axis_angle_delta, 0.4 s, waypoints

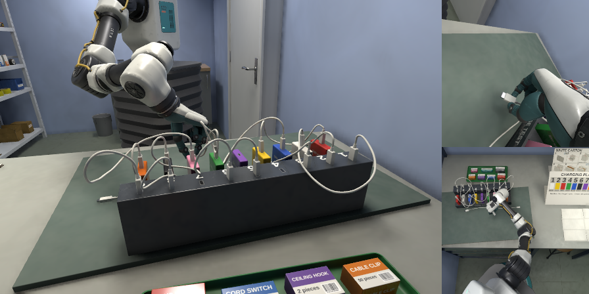R 458 -405 79, 8 -4 -100, 29 96 -1, 3, tips 16 36 123, 16 62 124, 7 45 62, -10 43 56, -22 42 51. Base. Camera 836 -881 347, -48 79 -39, 86 51 -2

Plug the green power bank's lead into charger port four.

position: -1.6 2.5 2.2; rotation: 0.08 0.03 -1.00 10.7; gripper: 0.0; thumb: 0.1 1.0 -0.3; index: 0.1 -1.0 -0.3; middle: 0.0 0.0 0.0; ring: 0.0 0.0 0.0; little: 0.0 0.0 0.0
base: 0.0 0.0 0.0
